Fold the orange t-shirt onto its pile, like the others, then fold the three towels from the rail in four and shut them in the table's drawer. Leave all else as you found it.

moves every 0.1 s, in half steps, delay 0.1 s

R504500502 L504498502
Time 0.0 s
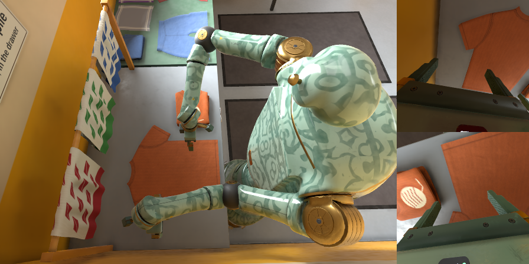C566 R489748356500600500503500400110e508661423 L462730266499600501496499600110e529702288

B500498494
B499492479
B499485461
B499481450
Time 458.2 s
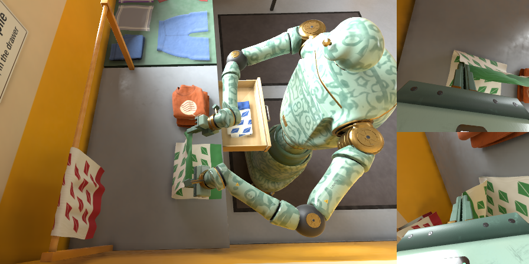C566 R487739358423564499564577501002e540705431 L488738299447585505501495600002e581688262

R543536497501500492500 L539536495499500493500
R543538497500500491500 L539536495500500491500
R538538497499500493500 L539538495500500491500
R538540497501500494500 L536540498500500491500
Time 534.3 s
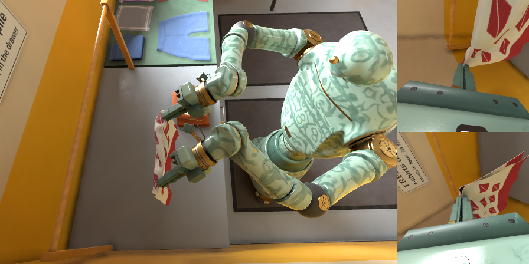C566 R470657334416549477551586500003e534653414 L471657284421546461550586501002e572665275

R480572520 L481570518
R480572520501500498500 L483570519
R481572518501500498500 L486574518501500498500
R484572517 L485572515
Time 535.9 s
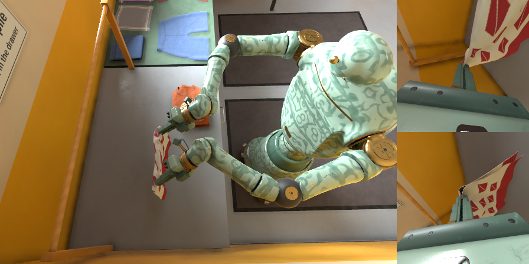C566 R458709346419553476554584501003e528679427 L460709295423550460554584501002e566687284

hold
hold
hold
hold
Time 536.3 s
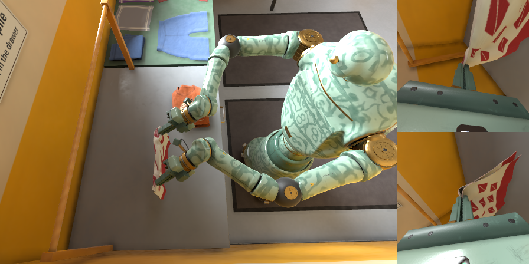C566 R458709346419553476554584501003e528679427 L460709295423550460554584501002e566687284

hold
R499502502 L499500502
hold
hold
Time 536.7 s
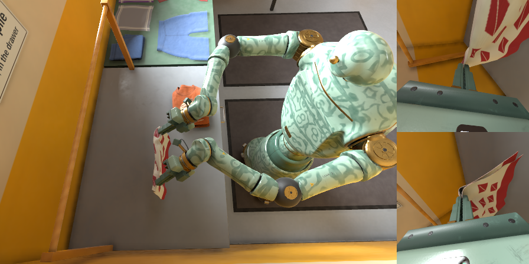C566 R458709346419553476554584501003e528679427 L460709295423550460554584501002e566687284

hold
hold
hold
hold
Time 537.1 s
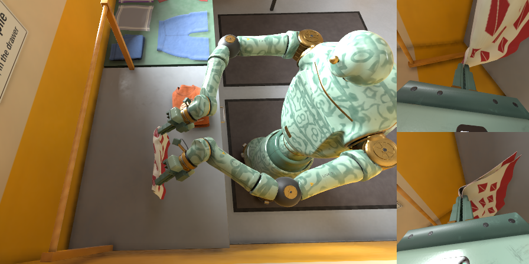C566 R458709346419553476554584501003e528679427 L460709295423550460554584501002e566687284

hold
hold
hold
hold
R504512502 L504512500498500499500
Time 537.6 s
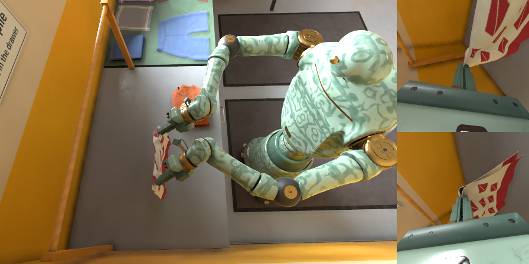C566 R458709346419553476554584501003e528679427 L460709295423550460554584501002e566687284

R507524503501500498500 L507524499499500497500
R509532504 L510530498
R510530502501502498500 L512532497501500498500
R514532502499502497500 L516532498499500497500
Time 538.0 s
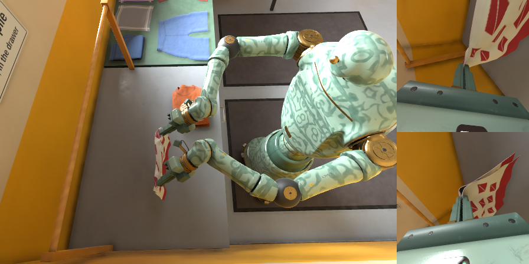C566 R459714346419554476555583501003e528681427 L462714295424551459555583501002e567690283

R519532502500500496500 L518530499500500496500
R524530504 L524530500
R531530503500500496500 L530530500500500496500
R537530501501500494500e499502508 L536530498500500496500e514508473
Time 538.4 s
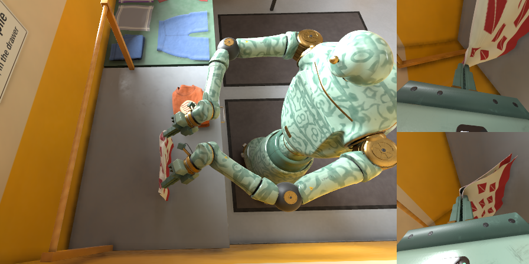C566 R464721347420556476557582501003e528685429 L466720295425553460557582501002e569694279

R540530502e499500506 L542530499501500494500e515508471
R545530502500500496500 L546532500501500494500e519514471
R547532503501500494500 L546532500501498494500e517514477
R545536502501500494500 L544536500501498494500e519514478
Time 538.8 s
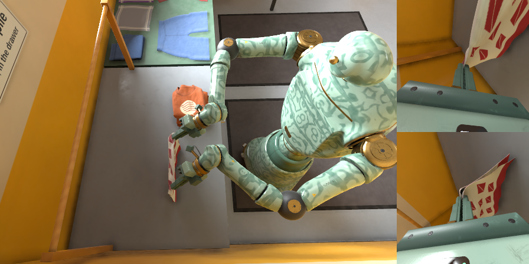C566 R474728347423559476561579501003e528686431 L476727294428556460561579501002e573697273

R543540501501500494500 L541540501501500494500e518514479
R543542501501500494500 L541542501501500494500
R542542503501500494500 L543542501501500494500
R540544502501502494500 L542544499499500493500
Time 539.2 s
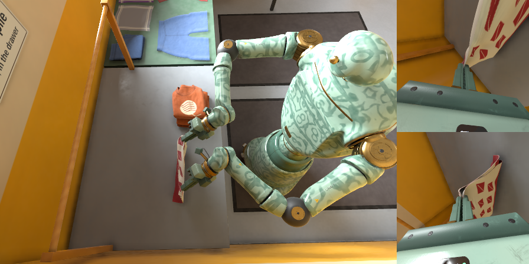C566 R483736347426563476564577501003e529691431 L486736294430560460565576501002e578701269

R540544502501502494500 L541546501499500493500
R541546501501500494500 L541546501501500494500
R540546502501500492500 L541544501501500494500
R543544501501500492500 L542544499501500494500
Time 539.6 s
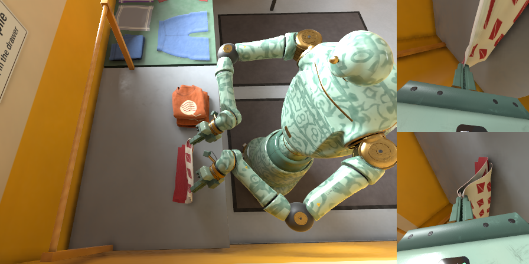C566 R491744347428566477567574501003e529696431 L493744295433562460568574501002e582706266

R543544501501500494500 L541544501501498494500
R540544502499500493500 L539544500499498493500
R538544503500500491500 L539544500500500491500
R536542503501500492500 L539542502500500491500e514506489
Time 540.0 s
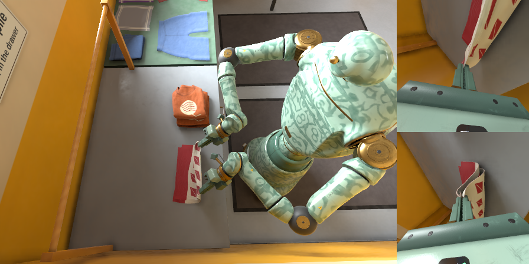C566 R500753348432569476571570501003e531701431 L502753294436565459571570501002e586710264

R539540502501500492500 L537542501501500492500
R537538501501500494500e504512495 L535538500501500494500
R535538500501500494500e502510495 L535536500499500493500
R534534502501500494500 L533534499499500493500
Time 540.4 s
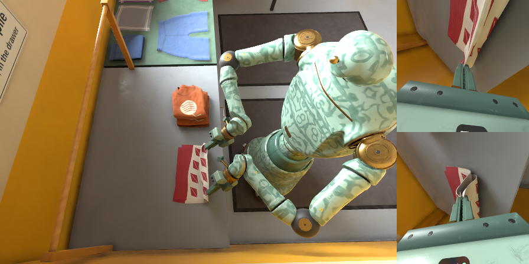C566 R508763348436573477575566502003e532705429 L511762295440569460575566501002e589713262

R533534504501500494500 L533534499501500494500
R530530502501500494500 L530530500501500494500
R530528502501500494500 L530528500501500494500
R528526501500500496500 L529526499500498496500
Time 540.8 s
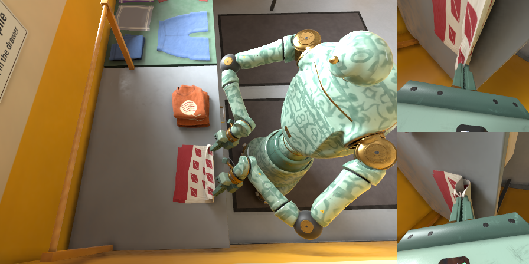C566 R514768348439576477578563502003e533709429 L517768295443572460578563501002e592715261

R526522500500500496500 L527524499500498496500
R525520502 L524520500
R521518503 L520516500499500497500
R513512501501500498500 L513512501
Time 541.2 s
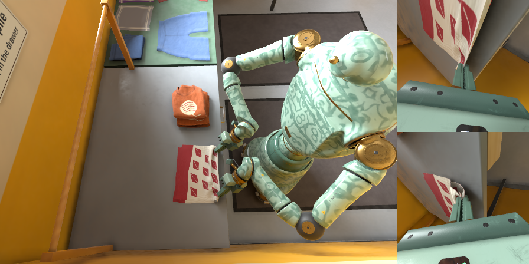C566 R520773348441578477580561502003e535712428 L522772295445573460580560501002e594717260

L504506500
hold
hold
hold
R500504500 L500504500502500501500
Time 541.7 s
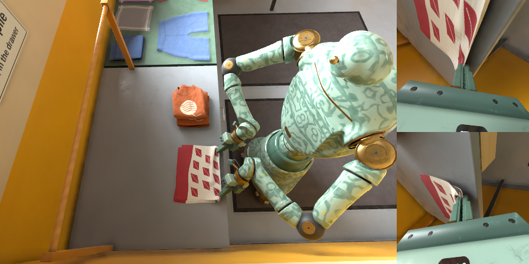C566 R521773348442578477580560502003e535713428 L523773295446573459580560501002e594718260

R500506500499502502510 L499508502502502501510
R500504500499502502507 L500506500501502498507
L502504501501500498500
hold
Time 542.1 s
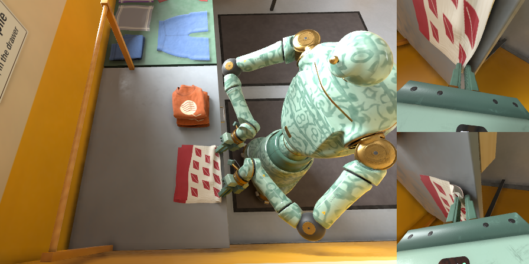C566 R521774348441578477580561501010e535713428 L523774295446574461580560501008e595718260

R503502499500500500497
hold
R500502500498500499506
hold
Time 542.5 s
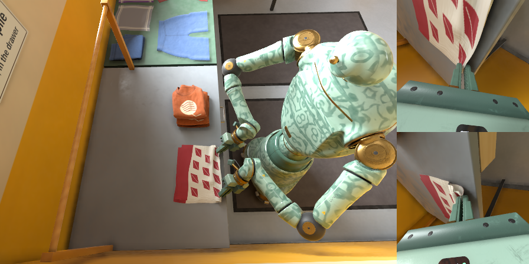C566 R521774348441578477580560501004e535713428 L523774295446574461580560501008e595718260

hold
hold
R502502501502500501497
hold
R500502500500500500506
